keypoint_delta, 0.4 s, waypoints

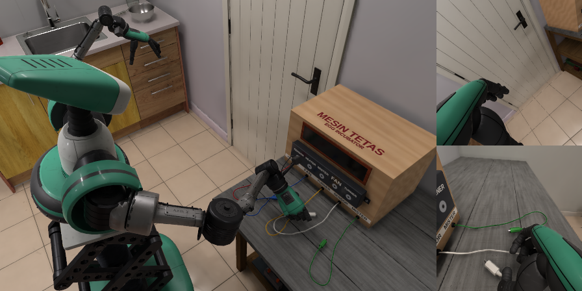R 266 997 676, 51 85 14, 28 -1 -96, 13, tips 17 27 106, 17 67 108, 6 44 74, -10 40 66, -22 39 60. L -334 661 1217, 0 100 0, -90 0 -43, 96, tips 15 12 123, 21 -106 124, 4 -106 125, -13 -107 122, -28 -104 102. Base. Camera 1043, -3 69 72, 100 5 0

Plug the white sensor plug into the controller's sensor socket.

R524532514498499506500500498t500500500i500500500m500500500r500500500l501500499 L500500500 B500500500
